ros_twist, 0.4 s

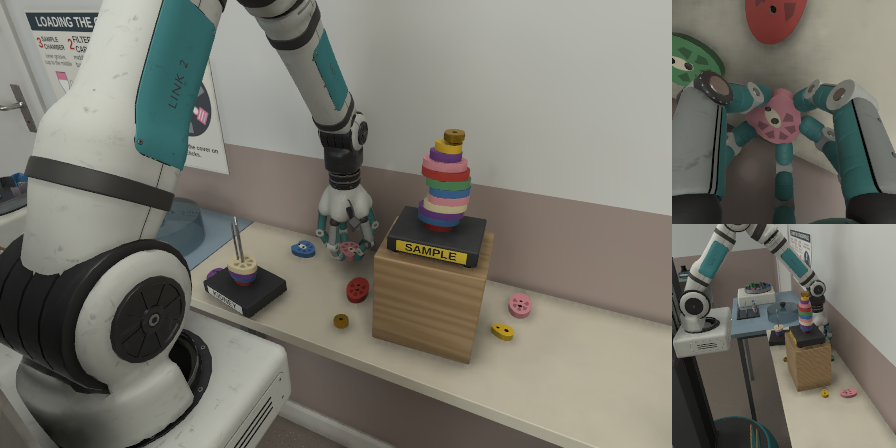R 553 10 44, 2 -1 -100, 34 94 0, 42, tips 0 -31 146, 24 -7 145, 14 16 145, -20 27 145, -34 -10 147. Camera -78 -296 523, 76 40 -51, 45 -89 -3

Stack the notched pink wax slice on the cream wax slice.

twist: {linear: {x: -0.001, y: 0.000, z: 0.016}, angular: {x: 0.00, y: 0.00, z: -0.02}}
gripper: {position: 0.027}
thumb: {thumb_x: 0.000, thumb_y: 0.000, thumb_z: 0.000}
index: {index_x: 0.000, index_y: 0.000, index_z: 0.000}
middle: {middle_x: -0.001, middle_y: 0.003, middle_z: 0.002}
ring: {ring_x: 0.000, ring_y: 0.000, ring_z: 0.000}
little: {little_x: 0.000, little_y: 0.000, little_z: 0.000}
